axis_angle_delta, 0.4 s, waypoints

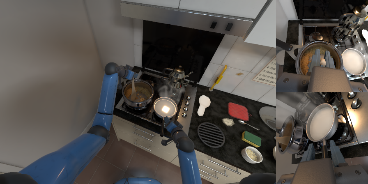R 463 -197 201, 82 8 -57, -32 -76 -56, 42. L 713 22 367, 58 -48 -66, -64 -77 0, 14. Base. Head 0 50. Camera 107 0 911, 64 0 -77, 0 -100 0

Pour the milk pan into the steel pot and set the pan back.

right position: 0.0 0.0 0.0
left position: -0.9 -4.0 0.0; rotation: -0.09 0.63 -0.77 0.1; gripper: 0.0
base: 0.0 0.0 0.0
head: 0.2 -0.1
